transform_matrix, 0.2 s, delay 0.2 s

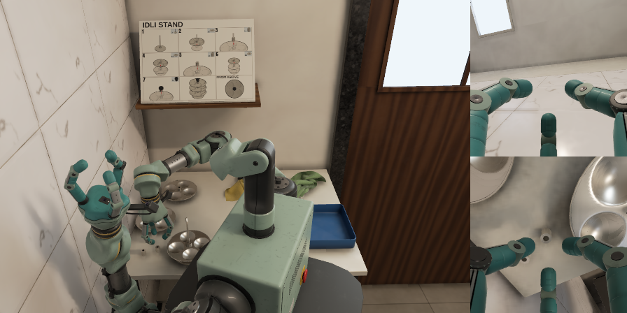R 460 -205 71, -1 0 -100, -81 58 0, 34, tips 0 -25 146, 22 12 146, -22 12 147. L 262 161 610, -26 14 96, 4 -99 15, 40, tips 0 28 146, 24 -14 147, -24 -14 146. Base. Camera -175 584 959, 34 -79 -51, -92 -39 -2
right matrix: -0.582 -0.813 -0.006 0.460 -0.813 0.582 -0.005 -0.205 0.007 0.002 -1.000 0.071; gripper: 0.034; thumb: 0.000 -0.025 0.146; index: 0.022 0.012 0.146; middle: -0.022 0.012 0.147
left matrix: -0.965 0.039 -0.258 0.262 -0.076 -0.988 0.135 0.161 -0.250 0.150 0.957 0.610; gripper: 0.040; thumb: 0.000 0.028 0.146; index: 0.024 -0.014 0.147; middle: -0.024 -0.014 0.146
base: 0.000 0.000 0.000

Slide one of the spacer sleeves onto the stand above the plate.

right matrix: -0.566 -0.825 -0.001 0.464 -0.825 0.566 -0.003 -0.205 0.003 -0.001 -1.000 0.059; thumb: 0.000 -0.024 0.146; middle: -0.021 0.012 0.146
left matrix: -0.965 0.039 -0.258 0.262 -0.076 -0.988 0.135 0.162 -0.250 0.150 0.957 0.610; thumb: 0.000 0.028 0.147; index: 0.024 -0.014 0.146; middle: -0.024 -0.014 0.147
